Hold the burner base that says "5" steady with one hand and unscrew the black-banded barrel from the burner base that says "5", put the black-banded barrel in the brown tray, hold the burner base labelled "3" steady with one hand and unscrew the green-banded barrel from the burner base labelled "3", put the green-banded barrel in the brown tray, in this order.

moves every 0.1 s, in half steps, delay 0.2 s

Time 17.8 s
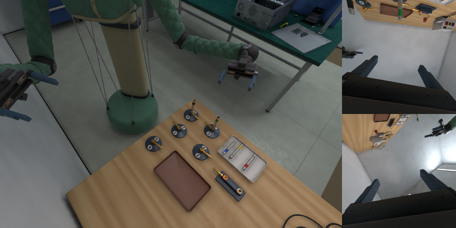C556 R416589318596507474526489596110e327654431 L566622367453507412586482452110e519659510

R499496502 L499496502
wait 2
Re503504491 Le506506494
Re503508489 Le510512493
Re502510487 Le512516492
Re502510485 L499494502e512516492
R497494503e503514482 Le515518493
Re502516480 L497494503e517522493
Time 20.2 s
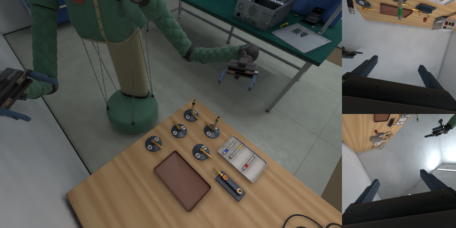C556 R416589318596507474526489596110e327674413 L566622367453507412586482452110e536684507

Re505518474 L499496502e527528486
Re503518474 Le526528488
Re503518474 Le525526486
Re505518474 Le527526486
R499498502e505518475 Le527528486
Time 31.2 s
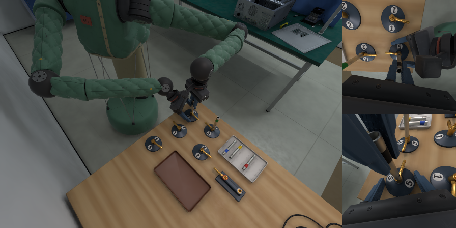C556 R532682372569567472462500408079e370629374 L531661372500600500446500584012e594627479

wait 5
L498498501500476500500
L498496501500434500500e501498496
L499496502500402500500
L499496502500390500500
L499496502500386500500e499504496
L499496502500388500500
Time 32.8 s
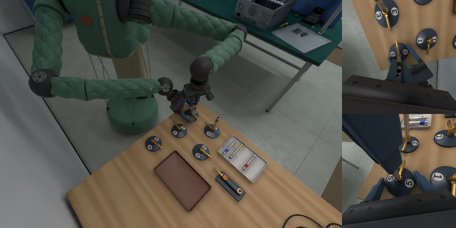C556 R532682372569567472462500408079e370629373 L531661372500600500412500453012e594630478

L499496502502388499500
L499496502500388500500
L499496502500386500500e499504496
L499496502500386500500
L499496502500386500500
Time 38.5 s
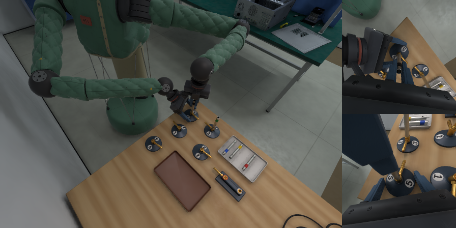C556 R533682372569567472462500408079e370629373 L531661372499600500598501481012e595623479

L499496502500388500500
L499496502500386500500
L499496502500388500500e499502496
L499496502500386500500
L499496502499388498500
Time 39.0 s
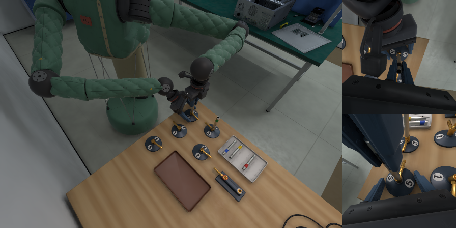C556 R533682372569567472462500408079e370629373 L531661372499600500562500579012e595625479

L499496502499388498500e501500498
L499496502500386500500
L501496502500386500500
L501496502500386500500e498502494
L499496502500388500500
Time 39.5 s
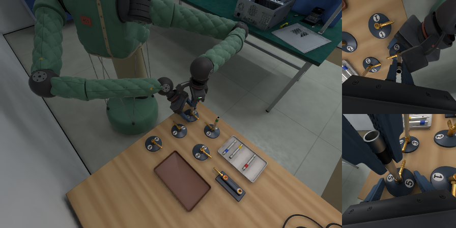C556 R533682372569567472462500408079e370629373 L531661372500600500467500594012e594627479

L499496502499388498500
L499496502500388500500e498504494
L499496502500388500500
L499496502500386500500
L499496502500386500500e501498496
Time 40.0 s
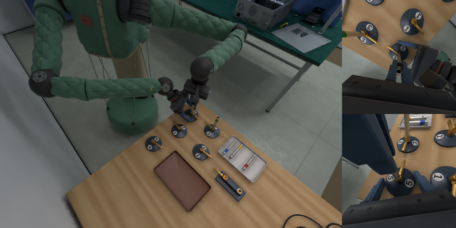C556 R533682372569567472462500408079e370629373 L531661372500600500403500523012e594629479

L499496502500388500500
L499496502500390500500
L499496502500386500500
L499496502500386500500e498502494
L499496502500388500500
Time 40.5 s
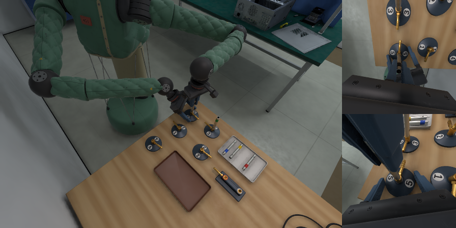C556 R533682372569567472462500408079e370629373 L531661372500600500429500430012e594631478

L499496502500386500500
L499496502500386500500e498506494
L499496502500386500500
L499496502500388500500
L499496502500412500500e499502496
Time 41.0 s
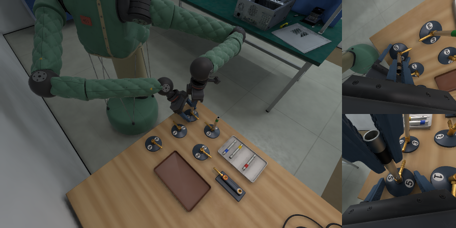C556 R533682372569567472462500408079e370629373 L531661372500600500521500402012e593633478

L499496502500452500500
hold
hold
hold
L498496501500500500511
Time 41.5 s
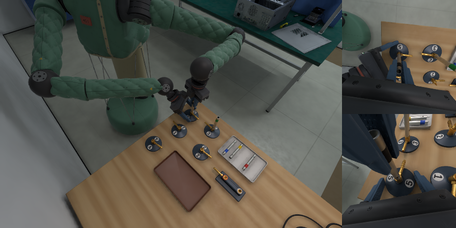C556 R533682372569567472462500408079e370629373 L531661372500600500558500418012e593633478

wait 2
L499496502
L499496502500524500500
L499496502500568500500
L499496502500600500500e504488499
L499496502500612500500
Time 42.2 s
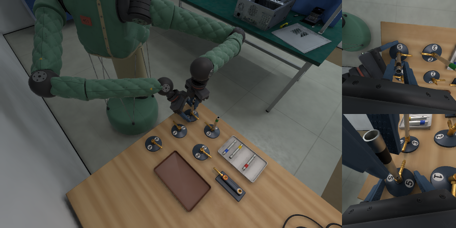C556 R533682372569567472462500408079e370629373 L531660372500600500548500412023e593633477

L499496502500614500500
L499496502500612500500e504488499
Re511494501 L499496502500614500500
L497496503500612500500
L499496502500614500500
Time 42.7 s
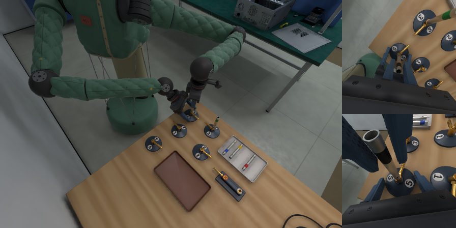C556 R533682372569567472462500408079e370629373 L531660372500600500462500407023e593631478

L499496502500614500500e504486499
L499496502500612500500
L498496501500612500500
L498498501500612500500e501494496
L499496502500612500500e504486499
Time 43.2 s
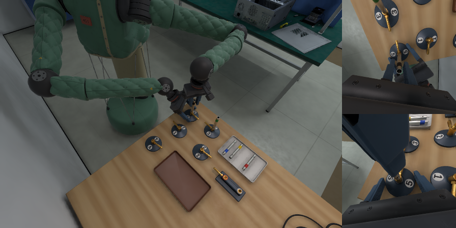C556 R533682372569567472462500408079e370628373 L531660372500600500400500493023e594629478

L499496502500612500500
L499496502500614500500
L499496502500612500500e501492498
L499496502500612500500
L497496503498612501500e502488499
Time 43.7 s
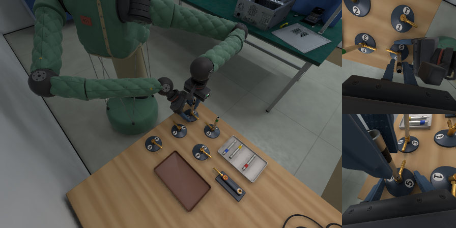C556 R533682372569567472462500408079e370628373 L531660372500600500433500574023e594627478

L497498503498612501500
L499498502500614500500
L499496502500612500500e503488497
L499496502500612500500
L499496502500612500500
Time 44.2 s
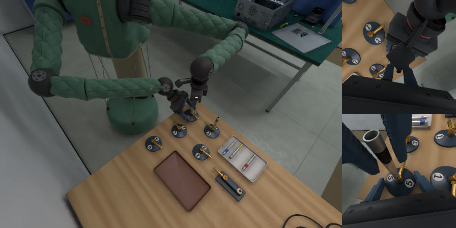C556 R533682372569567472462500408079e370628373 L531661372500600500526500597023e595626479

L499496502500614500500e501492496
L499496502500612500500
L499496502500614500500
L499496502498614501500e501490496
L499496502498586501500
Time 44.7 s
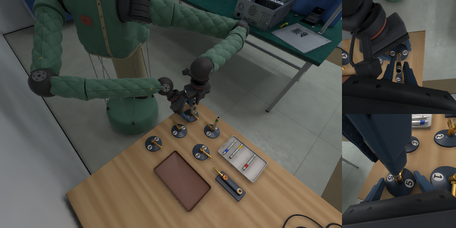C556 R533682372569567472462500408079e370628373 L531660372500600501598500520023e595624478

L499496502500546500500
hold
hold
hold
L499498502500500500477
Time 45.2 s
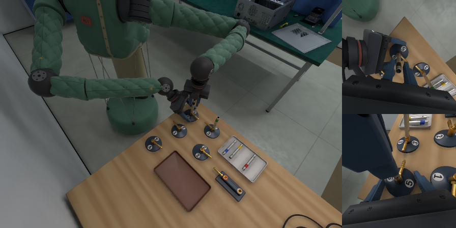C556 R533682372569567472462500408079e370628373 L531660372500600501596500470023e595623479

hold
hold
L499496502
L499496502500476500500
L499496502500432500500
L499496502500400500500e499502496
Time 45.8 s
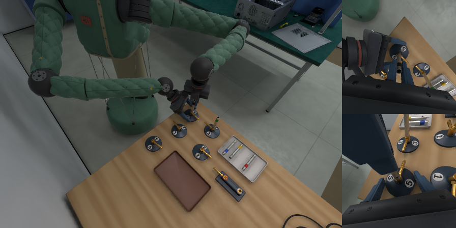C556 R533682372569567472462500408079e370628373 L531660372500600501595500470012e595623479

L499496502500388500500
L499496502499386498500e501496498
L499496502499388498500
L499496502500386500500
L499496502500388500500
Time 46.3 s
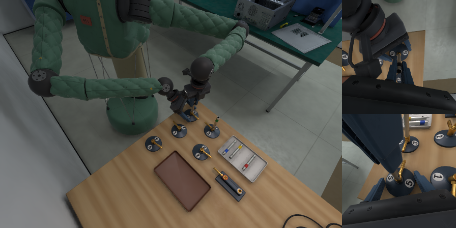C556 R533682372569567472462500408079e370628373 L531660372499600500588500548012e595624479

L499496502499388498500e501498498
L499496502499388498500
L499496502500386500500
L499496502500386500500e498502492
L499496502500386500500
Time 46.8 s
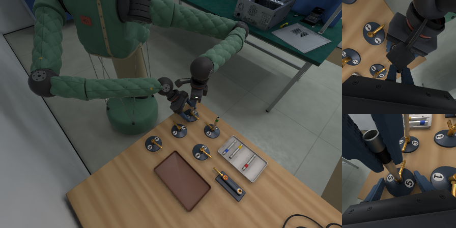C556 R533682372569567472462500408079e370628373 L531660372500600500507500600012e595626479

L499496502500388500500
L499494502500386500500e498504494
L499494502502388499500
L499494502502386499500e500500492
L499494502500388500500
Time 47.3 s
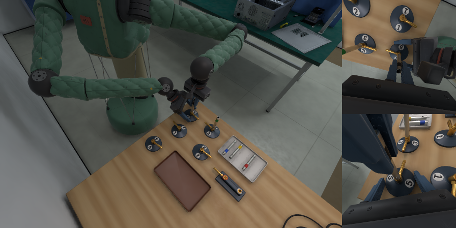C556 R533682372569567472462500408079e370628373 L531660372500600500414500551012e594628479

L499494502500384500500e501498498
L499494502500386500500
L499494502502386499500
L499494502502388499500
L499494502500388500500e498502494
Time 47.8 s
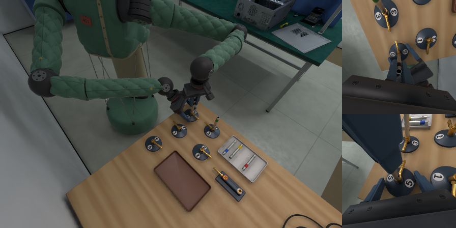C556 R533682372569567472462500408079e370628373 L531660372500600500411500454012e594630478

L499494502500386500500
L499494502500388500500
L499494502500388500500e498504494
L499494502500388500500
L499494502500388500500e499502496
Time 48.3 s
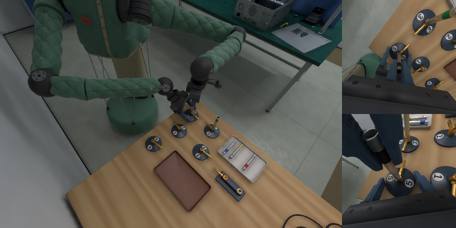C556 R533682372569567472462500408079e370628373 L531660372500600500491500400012e593632478

L499494502500410500500
L499494502500454500500
hold
hold
L499494502500500500511
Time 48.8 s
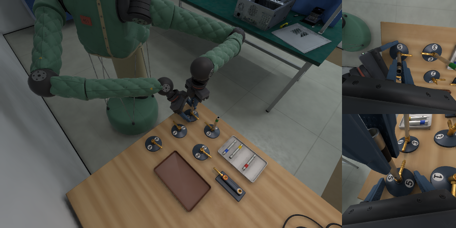C556 R533682372569567472462500408079e370628373 L531660372500600500558500418012e593633478

hold
hold
hold
L499498502500508500500
L499498502500544500500
L499498502500584500500e503488497
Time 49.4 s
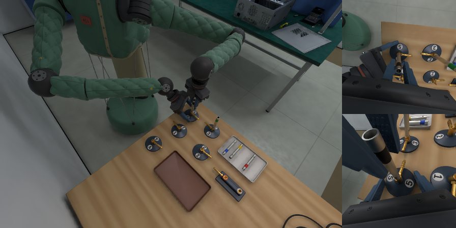C556 R533682372569567472462500408079e370628373 L531660372500600500558500418023e593633478

L499496502500608500500
L499496502500614500500e503486495
L499496502498614501500
L499496502498612501500e502488499
L499496502500614500500
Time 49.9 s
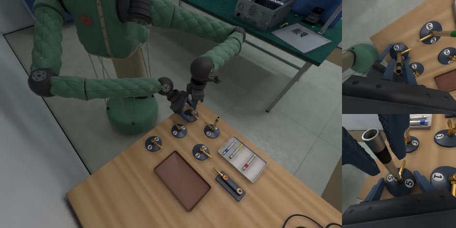C556 R533682372569567472462500408079e370628373 L531660372500600501482501402023e593631478

L496496501499614498500e505482494
L498496501500614500500
L499496502500612500500
L499496502500610500500e504488499
L499496502500612500500
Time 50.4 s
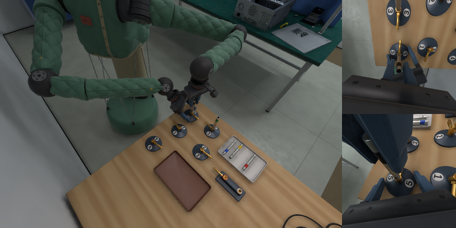C556 R533682372569567472462500408079e370628373 L531660372500600500411500455023e594629478

L499496502500614500500
L499496502500612500500e501492498
L499498502500614500500
L499496502500614500500e504486499
L499496502498614501500
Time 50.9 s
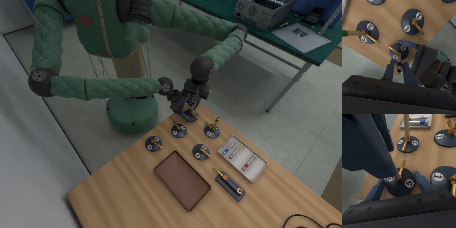C556 R533682372569567472462500408079e370628373 L531660372500600500418500558023e594628478

L497496503498614501500e501488496
L497498503500612500500
L499496502500612500500
L498496501500614500500e503490497
L499496502500614500500
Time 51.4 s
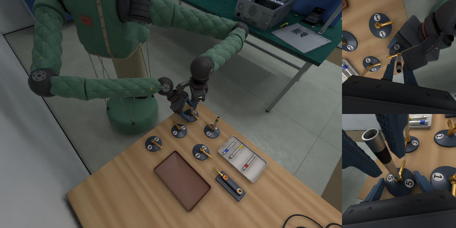C556 R533682372569567472462500408079e370628373 L531660372500600500506500600023e595626479

L499496502500616500500e503486497
L499496502498612501500
L499496502498610501500
L499496502500612500500e503490497
L499496502500614500500
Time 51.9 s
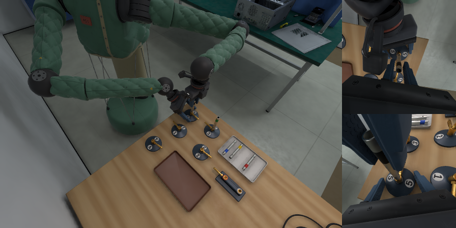C556 R533682372569567472462500408079e370628373 L531660372500600500582500557023e595624479

L499498502500608500500
L499496502500568500500
hold
hold
hold
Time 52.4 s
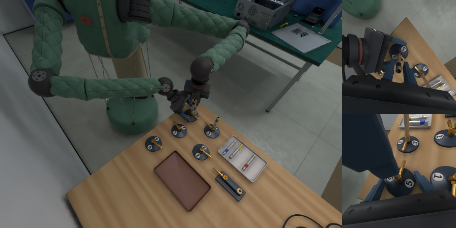C556 R533682372569567472462500408079e370628373 L531660372500600501596500471023e595624478

L499498502498500501477
hold
L499496502500500500500
hold
L498496501500476500500e503488497
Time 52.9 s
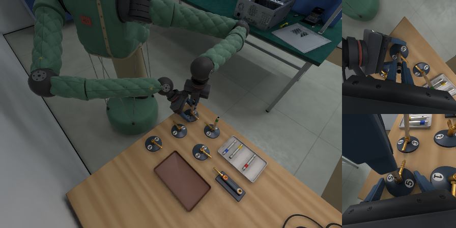C556 R533682372569567472462500408079e370628373 L531660372500600500596500471012e595624479

L499496502500434500500
L499496502500400500500
L499496502500388500500
L498496501500388500500e501496496
L498496501500388500500
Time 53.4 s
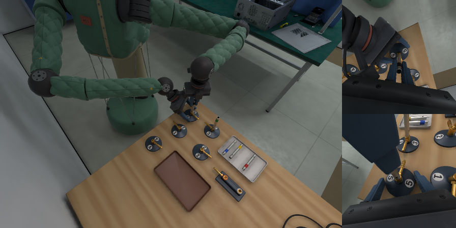C556 R533682372569567472462500408079e370628373 L531660372499600500595500530012e595625479

L499496502500388500500
L499496502500388500500
L499496502500384500500e499502496
L499496502500386500500
L499496502500388500500
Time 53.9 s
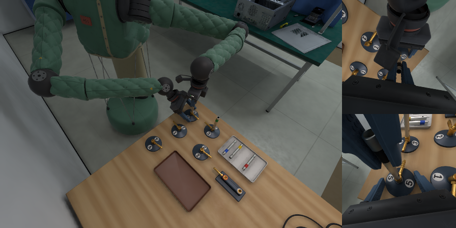C556 R533682372569567472462500408079e370628373 L531660372499600500536500593012e595626479

L499496502500386500500e498502494
L499496502500386500500
L499496502500386500500
L499496502500388500500e501498496
L499494502500388500500
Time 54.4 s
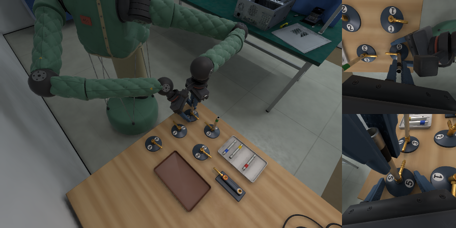C556 R533682372569567472462500408079e370628373 L531660372500600500432500573012e594628479

L499494502500386500500
L499494502500388500500
L499494502500386500500e498502494
L499494502500386500500
L499494502500388500500
